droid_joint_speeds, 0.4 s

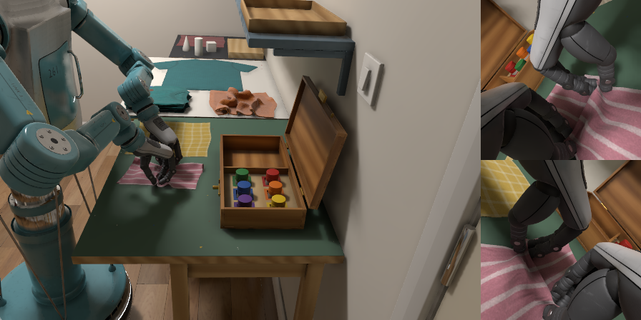R joints 60 44 -93 126 14 -70 74, 392 -107 14, 0 0 -100, 94 34 0, 1, tips 16 32 123, 20 47 123, 5 49 123. L joints 51 20 -82 111 15 -75 57, 398 -27 15, 1 -1 -100, -86 51 -1, 1, tips 16 -38 122, 22 -52 124, 5 -56 123. Torso joints 290. Base. Camera 532 -979 583, 7 86 -50, 100 -6 5

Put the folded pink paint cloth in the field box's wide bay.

[0.03, 0.02, 0.03, 0.07, 0.05, -0.06, -0.02, 1.00, 0.000, 0.011, -0.002, -0.002, -0.010, -0.002, 0.000, -0.012, 0.001, 0.02, 0.00, 0.03, 0.07, 0.03, -0.07, 0.00, 1.00, 0.000, -0.003, 0.000, 0.000, 0.003, -0.001, 0.000, 0.008, -0.001, 0.000, 0.000, 0.000, 0.000]
